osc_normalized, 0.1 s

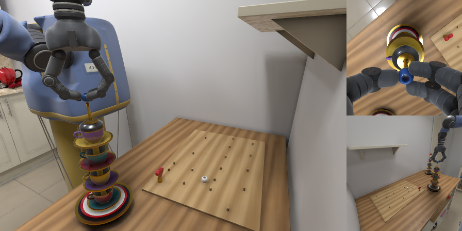R 528 -354 356, 0 0 -100, 59 80 0, 10, tips 0 -18 159, 15 15 160, -15 13 160. Base. Camera 954 -623 475, -50 79 -35, 85 53 -1

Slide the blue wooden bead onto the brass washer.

[0.002, 0.001, -0.018, 0.000, 0.000, 0.000, 1.00, 0.000, 0.000, 0.000, 0.000, 0.000, 0.000, 0.000, 0.000, 0.000, 0.000, 0.000, 0.000]
